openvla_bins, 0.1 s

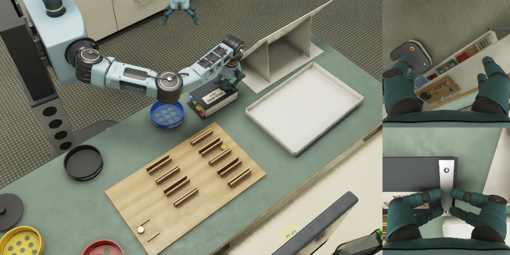R 154 -171 1644, 0 58 81, 80 -49 35, 9, tips 19 -12 109, 19 14 109, -19 13 109, -19 -12 109. L -51 -485 1807, 0 57 82, 100 0 1, 112, tips 19 72 127, 19 -72 127, -19 -72 127, -19 73 127. Base. Camera 1297, 0 -58 -81

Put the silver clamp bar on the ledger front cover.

128 129 128 128 128 128 15 128 126 129 128 130 128 128 130 130 128 126 128 128 128 128 128 128 128 255 128 128 128 128 128 128 128 128 128 128 128 128 128 128 128
